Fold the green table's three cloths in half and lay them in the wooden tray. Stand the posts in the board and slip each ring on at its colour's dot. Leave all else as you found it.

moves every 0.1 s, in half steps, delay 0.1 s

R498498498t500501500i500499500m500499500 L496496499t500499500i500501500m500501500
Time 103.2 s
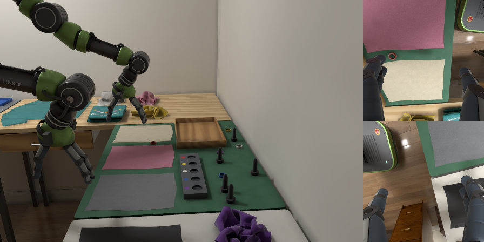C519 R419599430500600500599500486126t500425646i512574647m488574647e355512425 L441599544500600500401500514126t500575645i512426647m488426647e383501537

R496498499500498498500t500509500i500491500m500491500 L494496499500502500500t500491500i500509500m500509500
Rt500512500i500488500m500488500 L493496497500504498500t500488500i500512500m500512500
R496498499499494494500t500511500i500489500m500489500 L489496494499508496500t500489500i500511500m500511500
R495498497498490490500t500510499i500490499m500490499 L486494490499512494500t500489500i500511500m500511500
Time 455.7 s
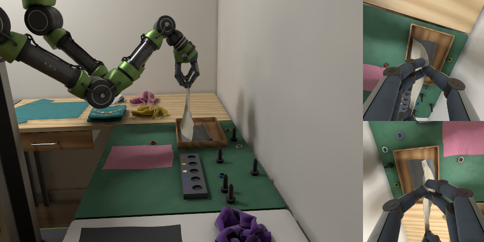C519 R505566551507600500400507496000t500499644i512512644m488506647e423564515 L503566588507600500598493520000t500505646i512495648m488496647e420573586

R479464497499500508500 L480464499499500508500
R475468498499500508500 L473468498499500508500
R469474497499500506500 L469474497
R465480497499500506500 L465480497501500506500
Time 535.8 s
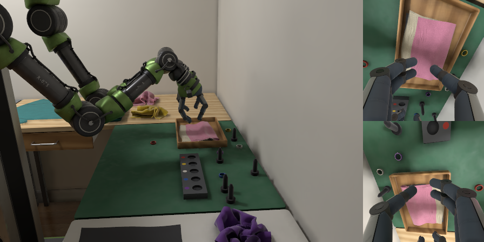C519 R511596532513599500401513496023t500480645i512519647m488519647e422580489 L510596570513599500597487520023t500520645i512481646m488480646e413588568

L499498494 B540494499
B530496500
B516498501
hold
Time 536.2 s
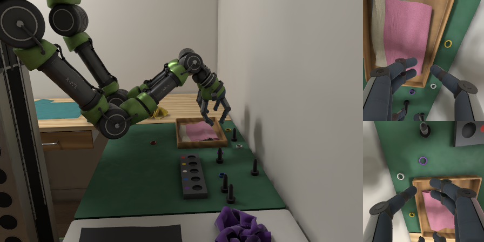C519 R531597528511599500401511496023t500480645i512519647m488519647e439581487 L529597566511599501597489520023t500520645i512481646m488480646e430588566

hold
hold
hold
hold
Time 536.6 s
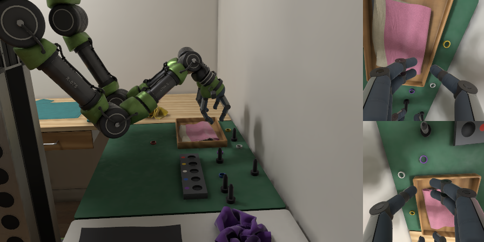C519 R530596529512599500401512496023t500480645i512519647m488519647e440581487 L528596567512599500597488520023t500520645i512481646m488480646e431588566

hold
hold
R494496499
hold
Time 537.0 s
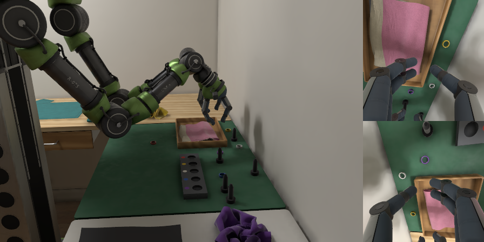C519 R531597529512599500401512496023t500480645i512519647m488519647e440580487 L529597567512599500597488520023t500520645i512481646m488480646e431588566

hold
hold
hold
hold
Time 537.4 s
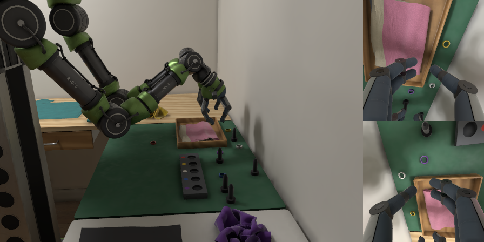C519 R531597529512599500401512496023t500480645i512519647m488519647e440581487 L529596567512599500597488520023t500520645i512481646m488480646e431588566

R497498492t500494500i500507500m500506500
R497500482500502500500
R497502466500506502500
R499502452500508502500i500502500m500503500
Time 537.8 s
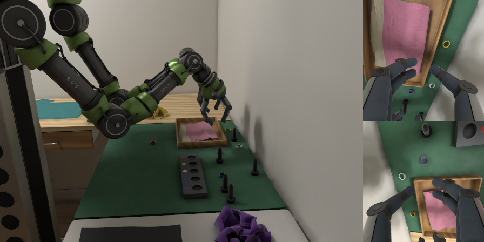C519 R531597526512599500401512497034t500474645i512525647m488524647e440581486 L529596567512599500597488520023t500520645i512481646m488480646e431588566

R498504432501512504500t500499500
R497504415501514504500
R499506399501516506500
R499506389501518506500
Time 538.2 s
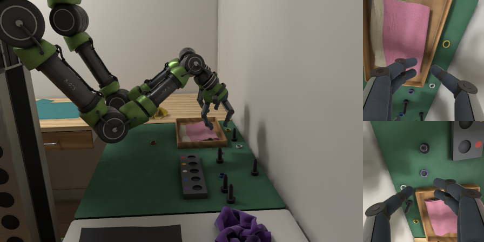C519 R531598514510600500401510504035t500473645i512526647m488526647e439583481 L529596567512599500597488520023t500520645i512481646m488480646e431588566

R498508383501518506500
R498508381501518506500
R496508383501518506500
R497510387501518506500
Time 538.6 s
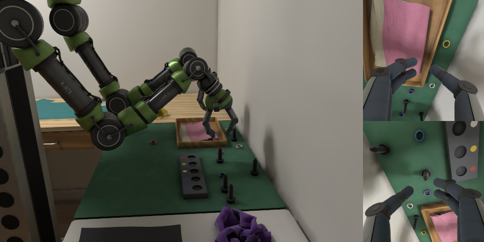C519 R531599497506600500401506513036t500473645i512526647m488526647e438585475 L529596567512599500597488520023t500520645i512481646m488480646e431588566

R496510393501516504500
R497512397499514504500
R497514401499514504500
R498514405501514504500
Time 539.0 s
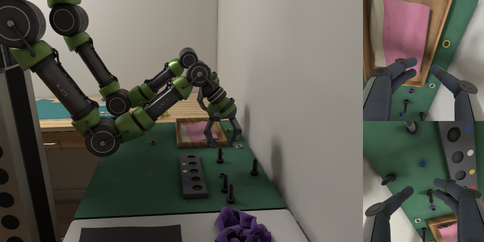C519 R530601480504600500403504522036t500473645i512526647m488526647e437587468 L529596567512599500597488520023t500520645i512481646m488480646e431588566

R496516410501512504500
R497516411500512502500
R496516418498512502500
R496514424498510502500
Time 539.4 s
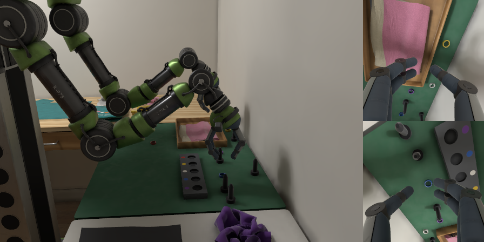C519 R530604465502600500404502529036t500473645i512526647m488526647e436588463 L529596567512599500597488520023t500520645i512481646m488480646e431588566

R496512436498508502500
R498508446500506502500
R498506460500506500500
R498504474500504500500
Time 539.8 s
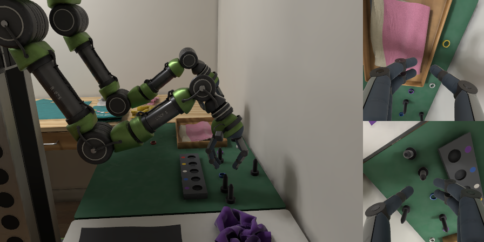C519 R530606454500600500406500534036t500473645i512526647m488526647e435588458 L529596567512599501597488520023t500520645i512481646m488480646e431588566

R498502486
hold
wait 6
R498500502
R498504502
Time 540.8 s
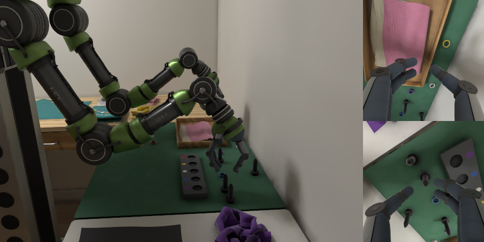C519 R530607452500600500406500535036t500473645i512526647m488526647e435588458 L529596567512599501597488520023t500520645i512481646m488480646e431588566

R498510502
R496516503
R496522503
R496526503
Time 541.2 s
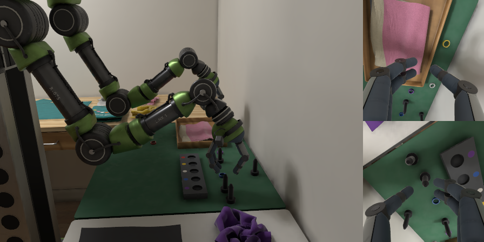C519 R530608452500600500406500535036t500473645i512526647m488526647e435589458 L529596567512599501597488520023t500520645i512481646m488480646e431588566

R498530502
R498530502
R498530500
R498528500
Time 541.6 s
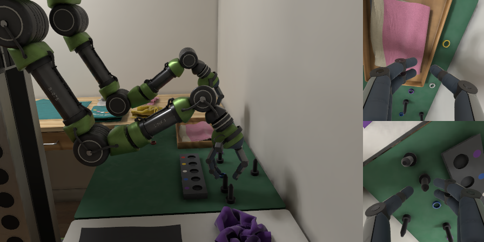C519 R530613453500600500406500535036t500473645i512526647m488526647e433590458 L529596567512599501597488520023t500520645i512481646m488480646e431588566

R498526500
R498524500
R498518500
R498514500
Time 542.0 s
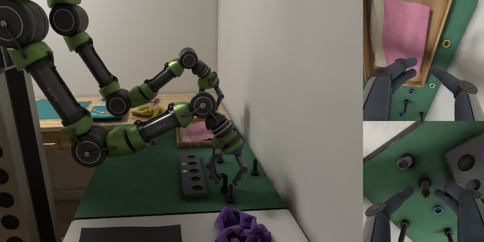C519 R530618453500600500406500535036t500473645i512526647m488526647e431590458 L529596567512599501597488520023t500520645i512481646m488480646e431588566

hold
hold
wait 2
Rt500505500i500495500m500495500
hold
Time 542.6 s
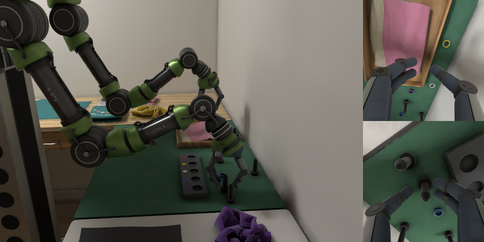C519 R530619453500600500406500535036t500473645i512526647m488526647e431590458 L529596567512599501597488520023t500520645i512481646m488480646e431588566

Rt500505500i500495500m500495500
Rt500505500i500495500m500495500
Rt500505500i500495500m500495500
Rt500505500i500495500m500495500
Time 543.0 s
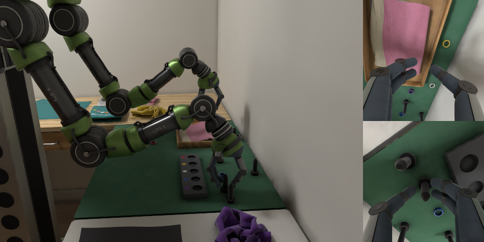C519 R530619453500600500406500535024t500479645i512520647m488520647e431590458 L529596567512599501597488520023t500520645i512481646m488480646e431588566

Rt500505500i500495500m500495500
Rt500505500i500495500m500495500
Rt500505500i500494500m500495500
Rt500505500i500494500m500495500
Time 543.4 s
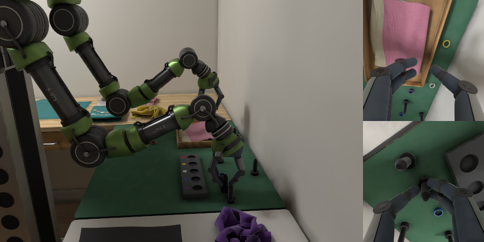C519 R530619453500600500406500535012t500485645i512514647m488515647e431590458 L529596567512599501597488520023t500520645i512481646m488480646e431588566

Rt500505500i500494500m500495500
Rt500501499i500498499m500499499
Rt500504498i500497498m500497498
Rt500507496i500494497m500495497
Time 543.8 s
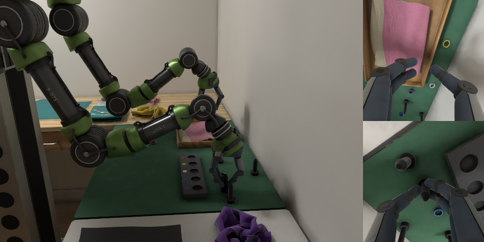C519 R530619453500600500406500535006t500488646i512511648m488511647e431590458 L529596567512599501597488520023t500520645i512481646m488480646e431588566

Rt500509496i500493497m500494498
hold
Rt500507497
Rm500494498
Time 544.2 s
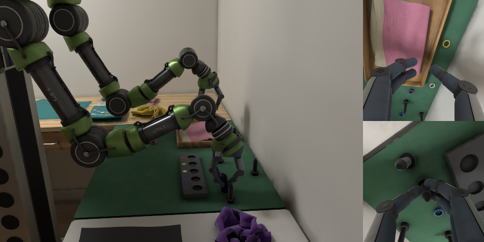C519 R530619453500600500406500535004t500490644i512510647m488511646e431590458 L529596567512599501597488520023t500520645i512481646m488480646e431588566

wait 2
R498496500
R498494500
R498490500
R498486500
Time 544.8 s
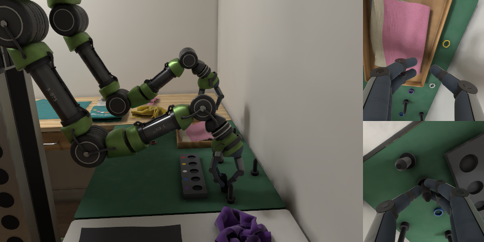C519 R530619453500600500406500535004t500490644i512510647m488511646e431590458 L529596567512599501597488520023t500520645i512481646m488480646e431588566

R498482500
R498480500
R498478500
R498478500
